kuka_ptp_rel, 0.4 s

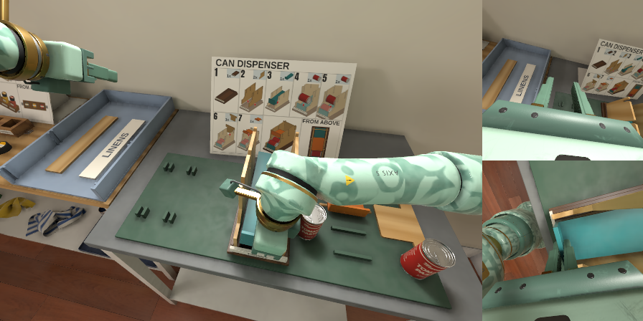R joints 88 16 -92 120 -136 102 -18, 346 11 81, 2 12 -99, 100 0 2, 7. L joints 103 86 -73 132 86 -81 75, 504 367 325, 82 1 -57, 2 -100 0, 36. Torso joints 292. Base. Camera 163 16 507, 67 14 -73, 20 -98 0

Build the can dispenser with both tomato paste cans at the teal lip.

R: PTP_REL {A1 -0.50, A2 0.23, A3 -0.80, A4 0.92, A5 -2.00, A6 -0.77, A7 1.24}
R: GRIP(0.0)
